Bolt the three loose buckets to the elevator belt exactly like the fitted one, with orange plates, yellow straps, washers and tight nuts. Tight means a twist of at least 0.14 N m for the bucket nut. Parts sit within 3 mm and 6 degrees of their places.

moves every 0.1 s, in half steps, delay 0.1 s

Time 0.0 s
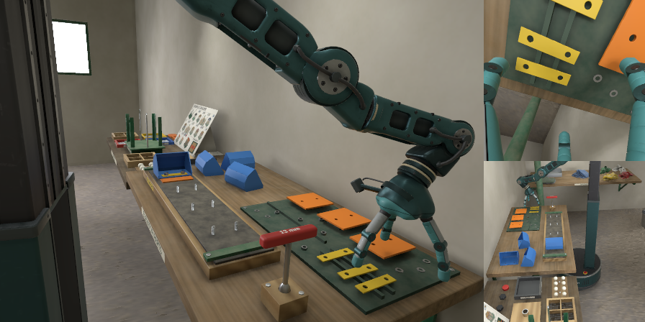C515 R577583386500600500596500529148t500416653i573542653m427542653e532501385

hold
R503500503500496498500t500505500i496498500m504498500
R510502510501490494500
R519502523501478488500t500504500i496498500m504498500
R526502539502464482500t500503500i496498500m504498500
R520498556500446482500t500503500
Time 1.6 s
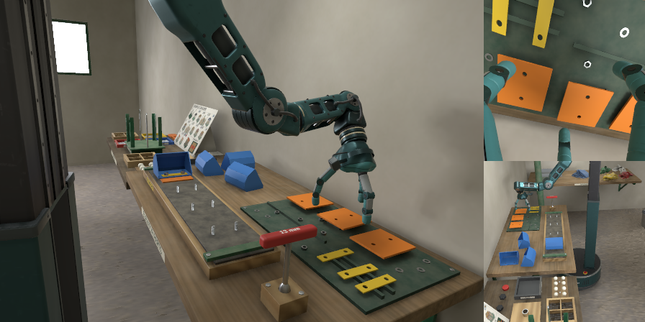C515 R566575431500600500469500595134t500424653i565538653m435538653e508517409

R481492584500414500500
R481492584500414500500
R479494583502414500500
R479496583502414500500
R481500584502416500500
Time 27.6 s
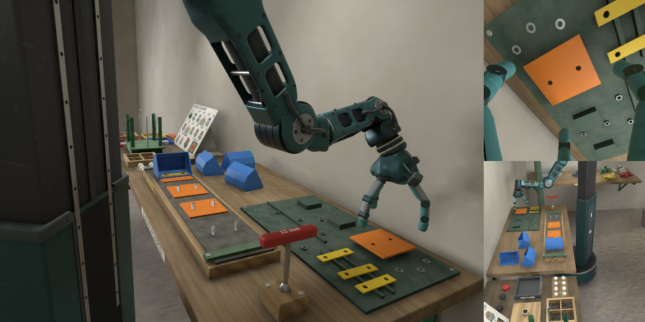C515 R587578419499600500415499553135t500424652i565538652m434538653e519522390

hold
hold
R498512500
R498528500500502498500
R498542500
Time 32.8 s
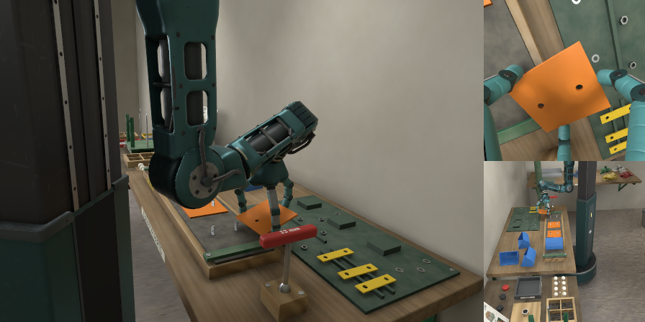C515 R515580421511598516591497459105t500434653i547527652m446531652e478538361

R436506448480518516500t499516500i497489499m515484499
R457504464485512511500t499517500i496488499m515483499
R476502478493506505500t499516500i496488499m516482499
R490502491498502502500t499514500i497488499m516483499
R497500497498500502500t499513501i497489500m515483500
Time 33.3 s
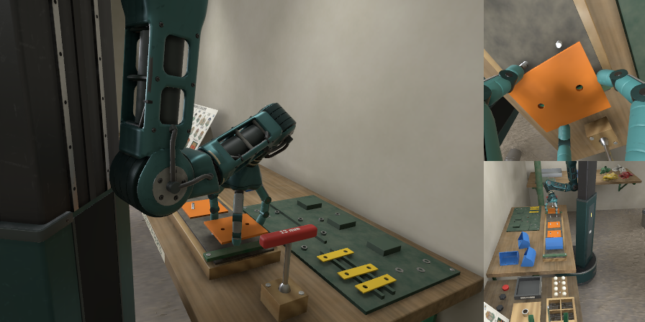C515 R499581408500600501584500446105t500434653i547527652m446531652e469537351

R500500500t499513501i497489500m515484500
Rt499512501i497490500m514485500
R502500502t499514501i497489500m514484500
R498498510t499517500i497489499m515483499
R491498523t499517500i496488499m516483499
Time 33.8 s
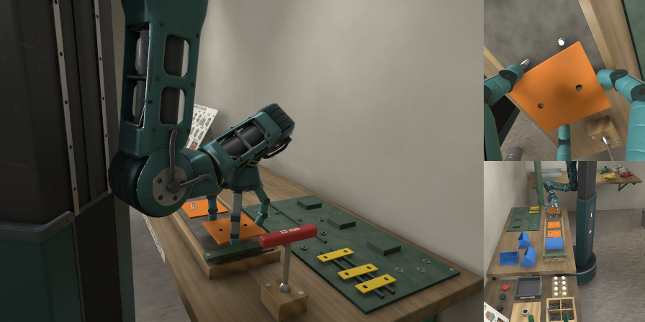C515 R499581408499600500584500446105t500434653i547527652m446531652e469537352

R484498542t499516500i496488499m516482499
R479500555502502500500t499514500i496488499m516483499
R482504551t499513500i497489499m515483499
R485510538t499513501i497489500m515484500
R491512521t499513501i497490500m514484500
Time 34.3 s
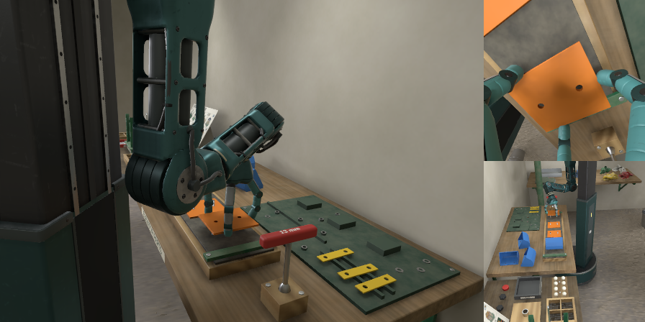C515 R495581419500600500584501445105t500434653i547527652m446531652e474537355

R497514505t499512501i498490500m514485500
R500514500t499514501i497490500m514484500
R500514498t499516500i497489500m515483499
R502512500t499516500i496488500m515483499
R500512500t499516500i496488500m516482499
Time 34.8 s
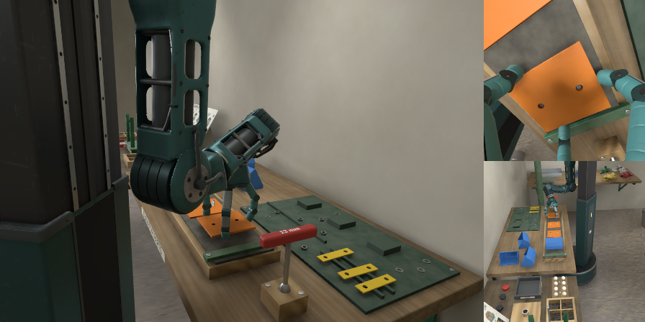C515 R494585421499600501584501445105t500434653i547527652m446531652e475537355

Rt499514500i497488499m516483499
R500502500t499513500i497489499m516483499
Rt499513500i497489499m515483499
Rt499513501i497489500m515484500
R500500500t499512501i498490500m514485500
R500508500t499512501i498490500m513485500
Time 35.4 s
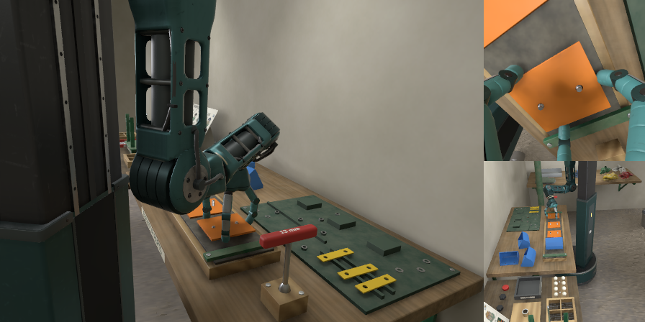C515 R494587421499600501584501445105t500434652i547527652m446531652e475537355

R500514500t499509500i497494500m511490500
R500510500t500503500i499498500m503496500
Rt500499500i501500500m499500500
Rt500499500i501501500
Rt500498500i502501500m499501500
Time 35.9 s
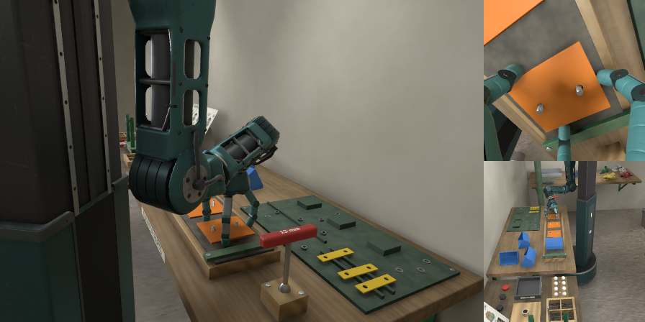C515 R494589421499600501584501445108t500432652i548527652m444532652e475537355

Rt500498500i503501500m498501500
Rt500496500i507504500m495503500
Rt500493500i514508500m491505500
Rt500492500i515509500m490506500
Rt500496500m494503500
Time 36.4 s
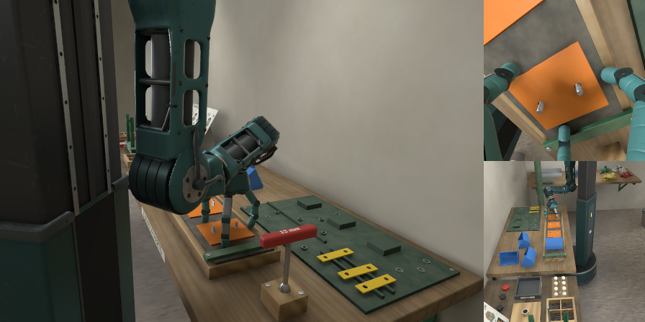C515 R494589421499600501584501445126t500426652i558534652m437536652e475537355

Rm499501500
Rt500501500
Rt500501500
hold
hold
R500492500
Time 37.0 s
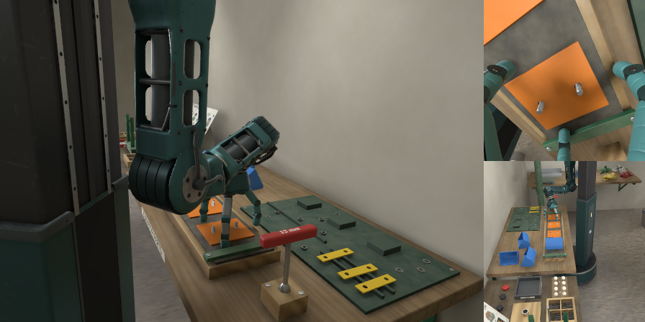C515 R494589421499600501584501445135t500424652i565538652m434538652e475537355

R500480500t500497500i502501500m498501500
R500466500t500492500i507504500m493504500
R500458500i507504500
R500462500
R500474500
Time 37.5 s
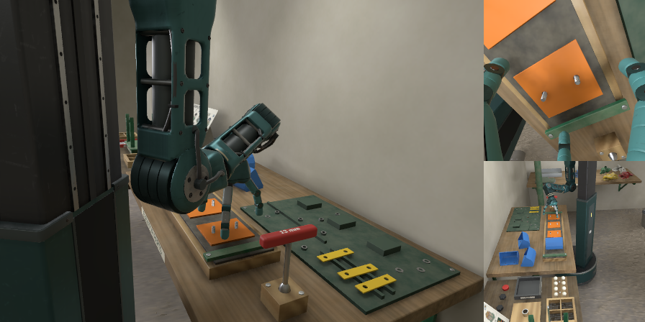C515 R494581421499600501584501445148t500416652i572542652m428542652e475537356

hold
hold
R500500500
hold
B499500500
B494500504
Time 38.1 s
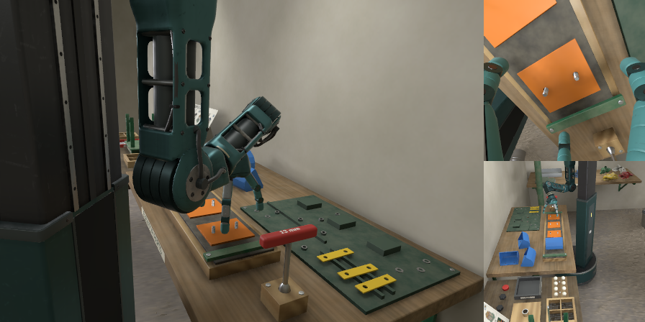C515 R494579421499600501584501445148t500416652i573542652m427542652e476538356

B484500513
B472499524
B461499534
B452498540
B445498547
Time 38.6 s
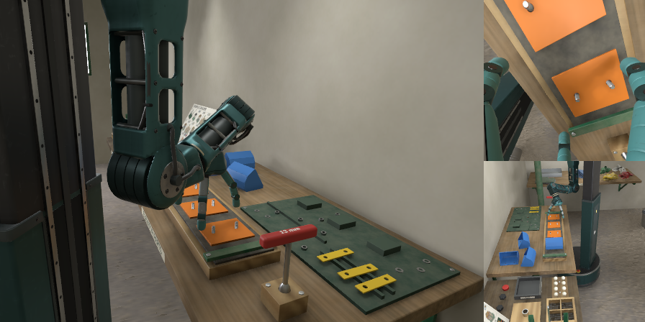C515 R476579425499600501588501452148t500416652i573542652m427542652e465538358

B440497552
R498500500 B437497555
R500500500500498500500 B434497557
B434497557
B438497555
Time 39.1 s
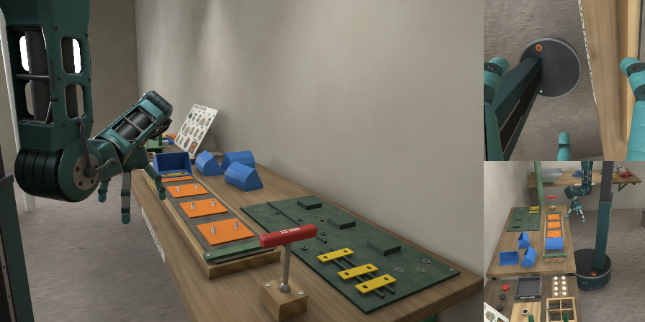C515 R424579427499600500597501474148t500416652i573542652m427542652e426538360

B443497551
B449497544
B457498536
B468499527
B479499518
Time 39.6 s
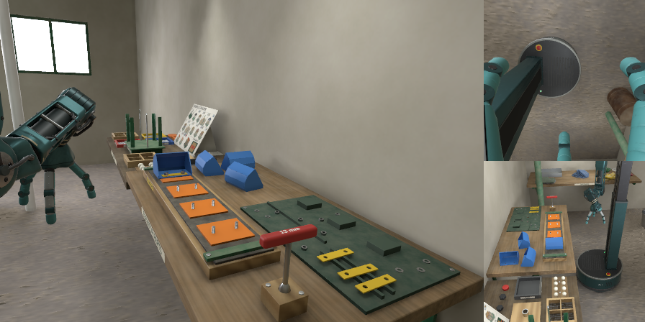C515 R389579422499600500599501489148t500416652i573542652m427542652e404538357

R506500501 B490499509
B501499507
B512499515
B523500530
B534501545
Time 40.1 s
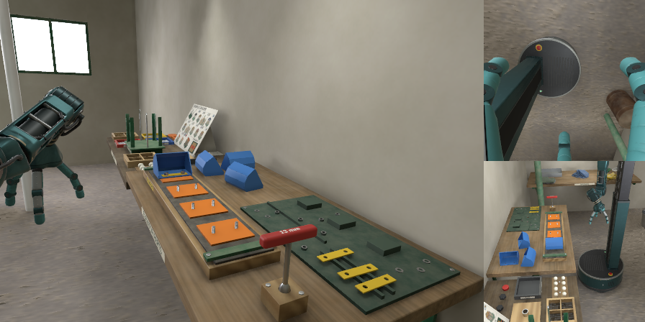C515 R386579422499600500600501493148t500416652i573542652m427542652e401538356

B543502556
B551503564
R502500502 B556504571
B561504575
B563505577
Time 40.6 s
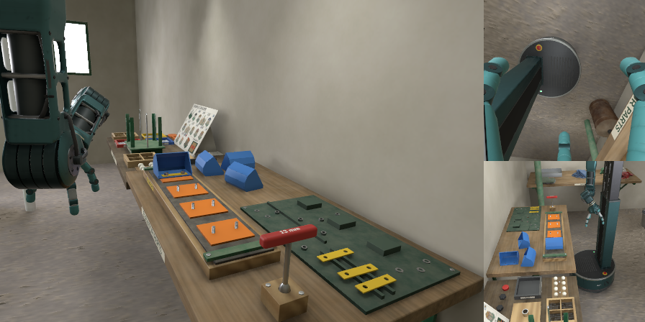C515 R395579435499600500598501518148t500416652i573542652m427542652e426538376

B563505578
B561505576
B558505570
B553504562
B546503552
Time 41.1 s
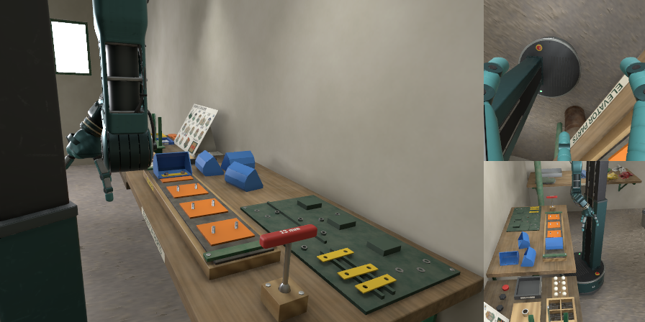C515 R401579450499600500591501542148t500416652i573542652m427542652e444538398

B536502541
R498500498 B526502530
B515501517
hold
hold
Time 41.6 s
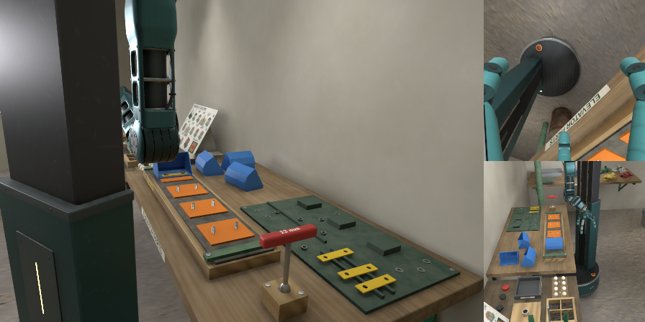C515 R402579459499600499585501553148t500416652i573542652m427542652e453538414

hold
R500500500
R502500502500502500500
hold
hold
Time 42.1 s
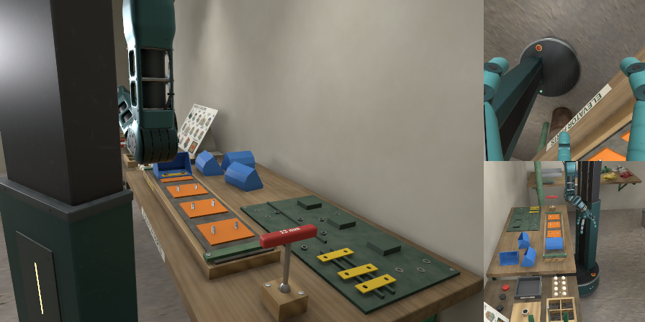C515 R402579458499600500585501552148t500416652i573542652m427542652e453538414

R500500500
hold
hold
R510498509500502500500
R525496518500506500500
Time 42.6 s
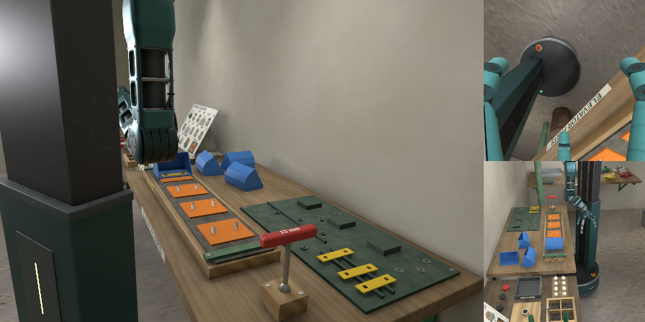C515 R402579458499600500585501552148t500416652i573542652m427542652e453538414

R544492531500512500500
R561488547502516500500
R569484567505524503500
R571484584509530504500
R575482595511534505500
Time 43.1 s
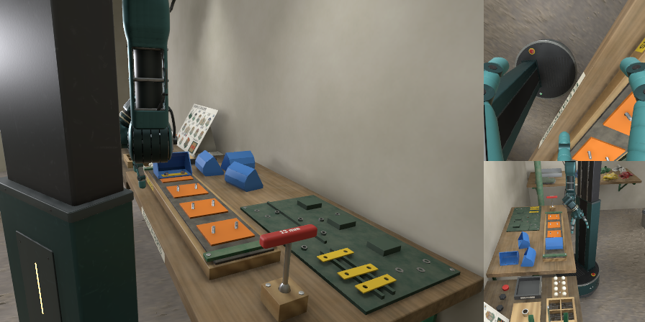C515 R417576471497600502593502538148t500416652i573542652m427542652e451538415

R580480600513534505500
R584480597514534503500
R590480592512532501500
R593482587509530498500
R600482584507528497500
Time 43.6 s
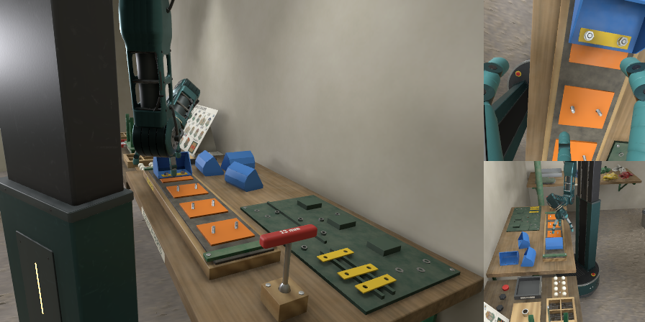C515 R440571497495599514600503508148t500416652i573542652m427542652e451537427

R603482579504526499500
R606482573502526498500
R610484568500524498500
R613484563497522497500
R616484557493520496500
